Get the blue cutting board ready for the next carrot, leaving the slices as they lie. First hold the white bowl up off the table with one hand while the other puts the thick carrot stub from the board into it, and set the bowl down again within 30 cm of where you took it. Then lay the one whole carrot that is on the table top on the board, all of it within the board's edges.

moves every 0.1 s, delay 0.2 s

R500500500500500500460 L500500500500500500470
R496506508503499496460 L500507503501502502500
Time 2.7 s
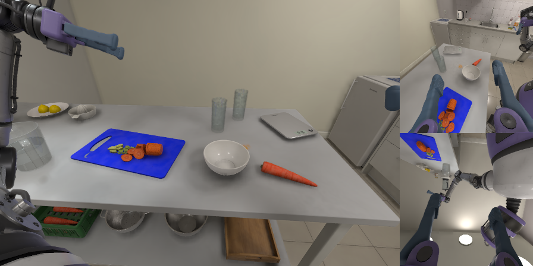C533 R559518289405531506488481402100e625564239 L456513363592534519530470409100e389565318

R490514520508498490460 L500518507503504506500
R485520527510497487460 L499527510504505509500
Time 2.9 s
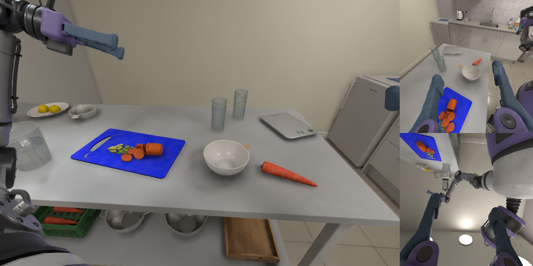C533 R558519290406533506488483402090e624564240 L456514363592535518529471409094e389566318

R484521528511497486477 L499529510504506509500
R486522528511498486500 L500529509504506509500
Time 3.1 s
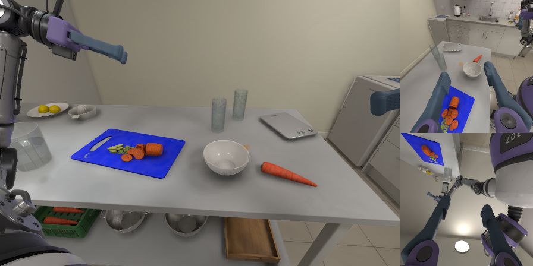C533 R555523296409542506490492401050e622562244 L456520365590540516527476407070e389566318

R487522528511498486500 L500529509504506510500
R486522527511498486500 L500530509504506510500
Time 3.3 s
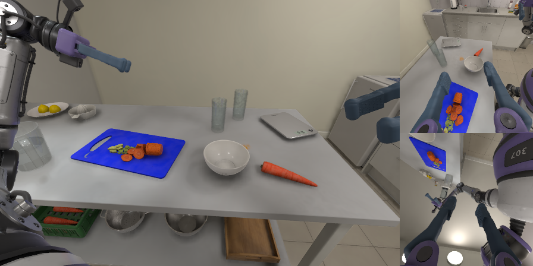C533 R551528302414551508491502400042e619559248 L456527367588546513524480405070e389567318

R486523527511498486500 L500530509504506510500
R487524527511497486500 L500530508504506509500
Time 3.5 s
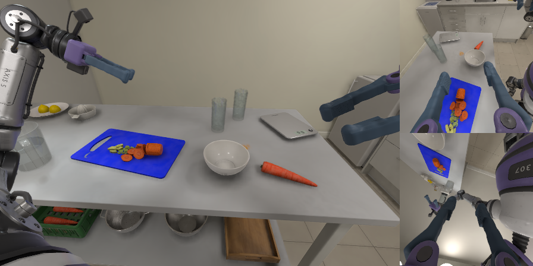C533 R548533309420559511494511401042e617557251 L456534369585552510521485403070e389567318

R487524526511497486500 L499529508504505509500
R487524526512498486500 L499530508504505510500
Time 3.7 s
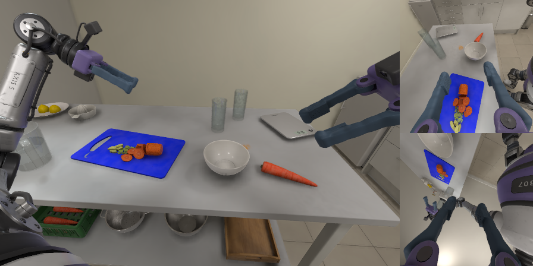C533 R545539315427566514499520402042e614556254 L456540371581558508517490402070e389567317

R488525525512498486500 L499530507504506510500
R489526524511498486500 L499529506504506510500
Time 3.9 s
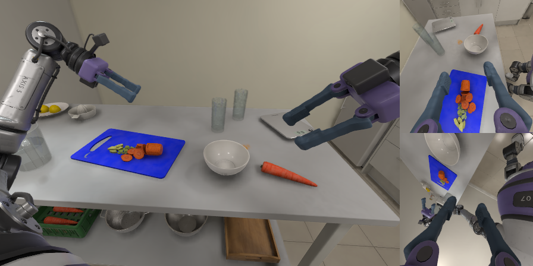C533 R542544320434572519503528404042e611555257 L456547373577564507514494401070e388567317

R489527524511497486500 L499529506504506510500
R489528523511497487500 L499530506504506509500
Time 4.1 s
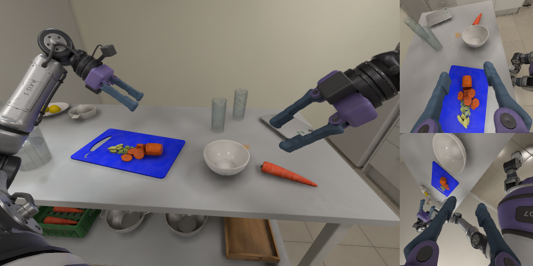C533 R540550326442577524509536407042e609554259 L456554374572569505509498400070e388567317

R489529522511498487500 L500530506504506509500
R491530521511498486500 L500530505504506510500
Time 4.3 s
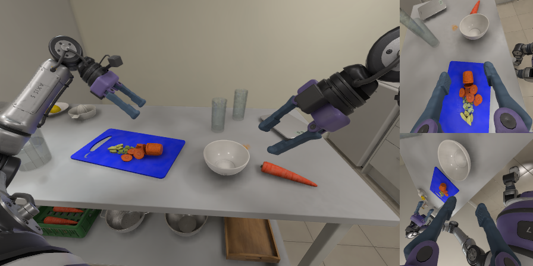C533 R537557331449581530515542411042e607554261 L455561376567574504504501400070e388567317

R491530520512497486500 L499529504505506510500
R492531518512497486500 L499530503505506509500
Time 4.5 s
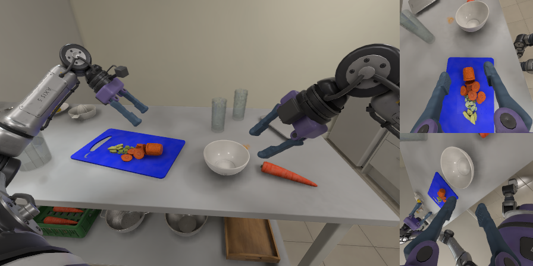C533 R535563336457583536522548415042e604554262 L455567377561579503499504400070e388566316

R493532516511498486500 L499530503504505509500
R495526513509498489500 L499523503503504507500
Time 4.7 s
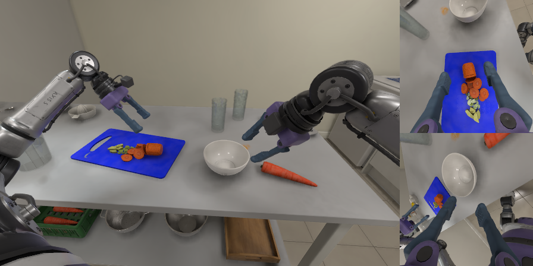C533 R533570340465584542530553420042e603555263 L455574378556583503494508401070e387567316

R496516508506498493500e495506502 L499514502502503504500
R498508503e497505501 L500506501501501502500
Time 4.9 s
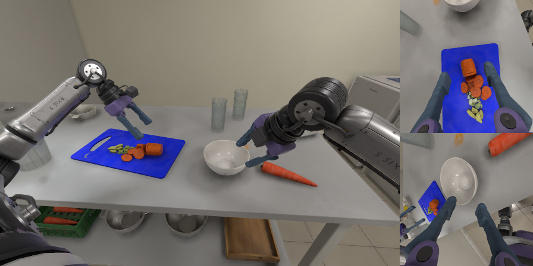C533 R532577343472583548536555425042e601557264 L455580378551586503490510401070e387566316

R499503500501500499500e499503500
R501500500
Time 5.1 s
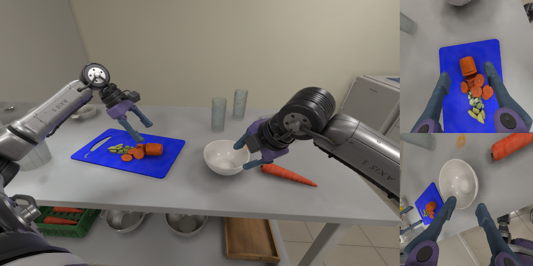C533 R531579344474583549538556426042e600558264 L455581379550587503489510401070e387566316

hold
hold
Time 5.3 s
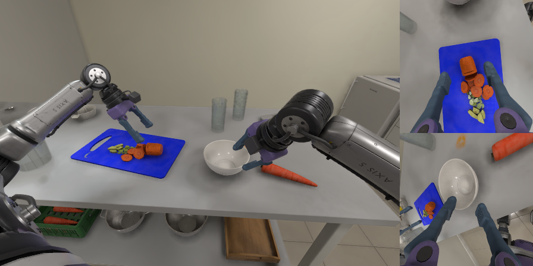C533 R531579344475583550538556426042e600558264 L455581379549587504489510401070e387566316

R500500500
R500504501 L501504500
R500521507 L506520503
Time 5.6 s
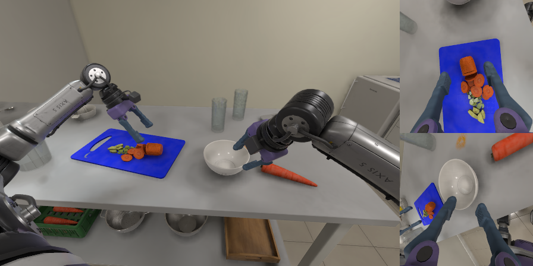C533 R531579344475583550538556426042e600558264 L455581379549587504489510401070e387566316

R499538512 L512536505500499500500
R497543513 L514541505500498500500
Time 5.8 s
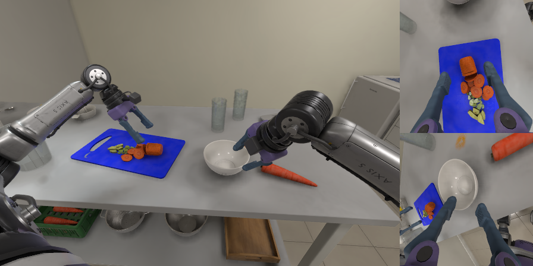C533 R531583346475583550538556426042e600560264 L456585379549587503489510401070e387568316

R496537511 L513536503500498500500
R497524507 L508523501
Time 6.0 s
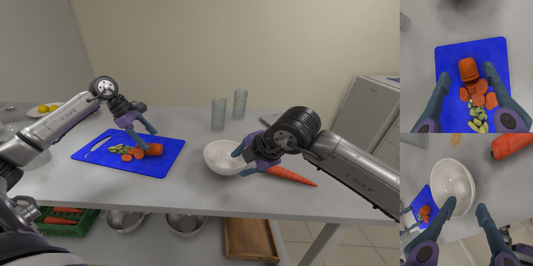C533 R531592348475583550538556426042e598564264 L459594380549587504490510401070e388571315

R498512504 L504511501
hold
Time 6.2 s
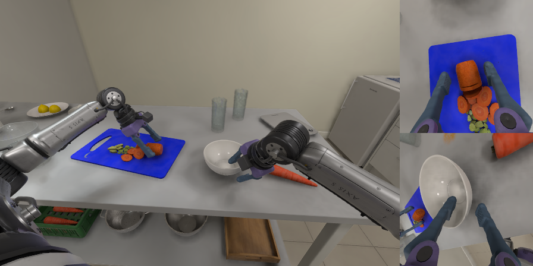C533 R530598350474583550538556426042e597567264 L461600381549587504491510401070e389573315

R500501500 L500500500
hold
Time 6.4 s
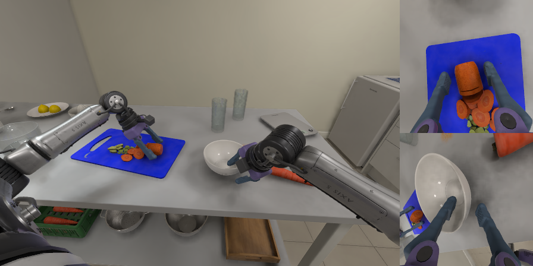C533 R530599351475583550538556426042e596567264 L462601381549587504491510401070e390574315

hold
R500500500500500500460 L500500500500500500473
R500500500500500500460
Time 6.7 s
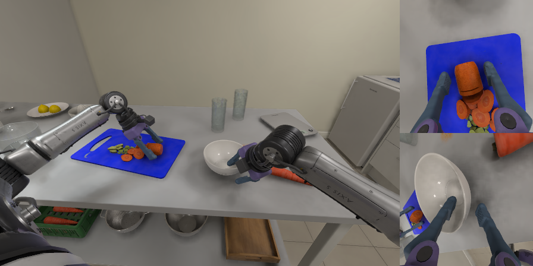C533 R530599351475583550538556426042e596567264 L462601381549587504491510401070e389573315

R500500500500500500460
R500500500500500500472
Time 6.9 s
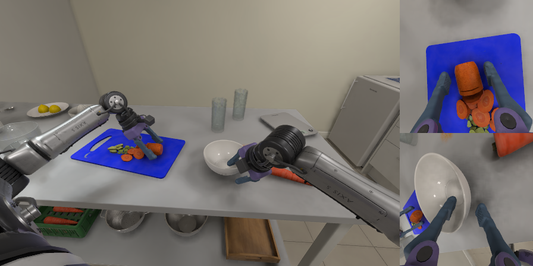C533 R530599351475583550538556426038e596567264 L462601381549587504491510401062e389574315

L500500500500500500494
hold
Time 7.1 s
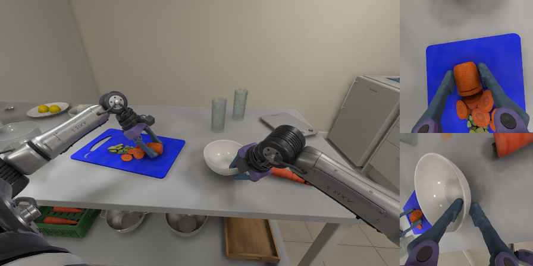C533 R530600351475583550538556426004e596567264 L462601381549587504491510401046e389574315

R500498500 L501497500
R500496500 L503487500
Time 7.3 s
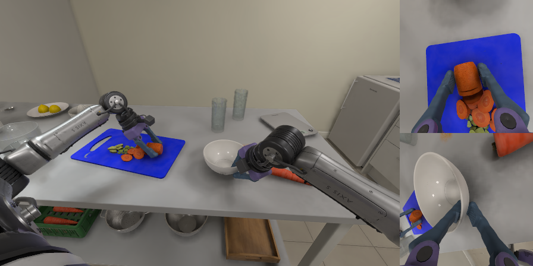C533 R530600351475583550538556426004e596567264 L462601381549587504491510401046e389574315

R500492500 L506474499500501500500
R500488500501500501500 L511464497500505500500
